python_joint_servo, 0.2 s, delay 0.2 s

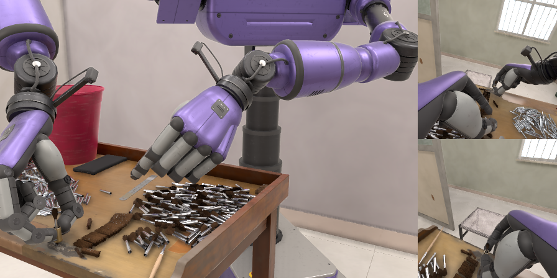R joints -49 112 11 101 11 -19 148, 767 -701 23, 31 38 -87, 78 -63 0, 0, tips 29 62 195, 32 97 198, 11 79 110, -18 74 98, -38 74 89. L joints 69 -15 -89 70 34 -37 96, 622 -532 89, -24 -68 -69, -94 34 0, 3, tips 26 -61 217, 28 -102 219, 11 -76 130, -17 -70 116, -37 -69 105. Torso joints 412. Camera 1466 -625 367, -93 26 -25, 27 96 0
right.servo_j([-0.859, 1.948, 0.187, 1.762, 0.195, -0.331, 2.576])
right.gripper.move(0.000)
right.move_thumb(0.029, 0.062, 0.195)
right.move_index(0.032, 0.097, 0.198)
right.move_middle(0.011, 0.079, 0.110)
right.move_ring(-0.018, 0.074, 0.098)
right.move_little(-0.038, 0.074, 0.089)
left.servo_j([1.197, -0.254, -1.560, 1.214, 0.595, -0.647, 1.680])
left.gripper.move(0.003)
left.move_thumb(0.026, -0.061, 0.217)
left.move_index(0.028, -0.102, 0.219)
left.move_middle(0.011, -0.076, 0.130)
left.move_ring(-0.017, -0.070, 0.116)
left.move_little(-0.037, -0.069, 0.105)
torso.move(0.412)

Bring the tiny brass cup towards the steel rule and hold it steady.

right.servo_j([-0.755, 1.894, 0.097, 1.809, 0.150, -0.254, 2.489])
right.move_thumb(0.029, 0.065, 0.194)
right.move_index(0.032, 0.094, 0.197)
right.move_ring(-0.018, 0.075, 0.098)
left.move_thumb(0.026, -0.060, 0.218)
left.move_index(0.027, -0.103, 0.220)
left.move_little(-0.037, -0.068, 0.105)
